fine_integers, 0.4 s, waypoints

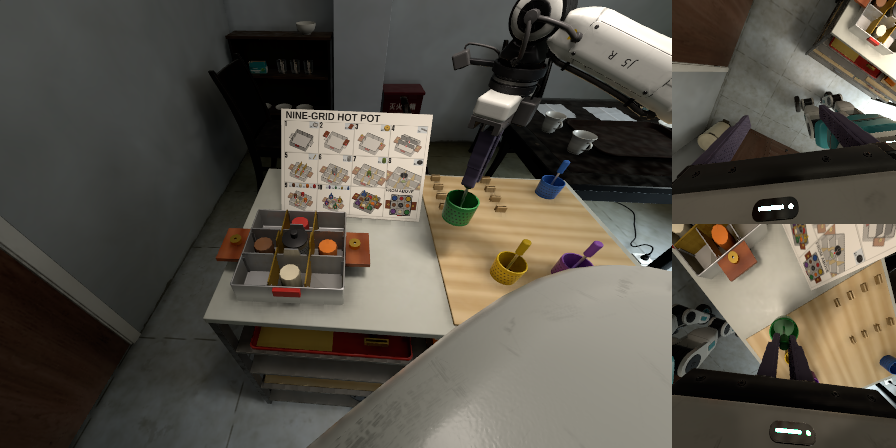R 350 -519 260, 0 -1 -100, 21 -98 1, 16. L 301 321 497, 0 0 -100, 0 -100 0, 128. Base. Head -34 45. Camera 137 -46 571, 59 -40 -70, -57 -82 0
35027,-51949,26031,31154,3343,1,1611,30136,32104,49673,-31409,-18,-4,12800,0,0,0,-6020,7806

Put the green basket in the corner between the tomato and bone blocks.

39835,-36702,23849,31071,4871,30,747,30132,32110,49669,-31419,-17,-8,12800,-6,-3,-5,-6001,7803
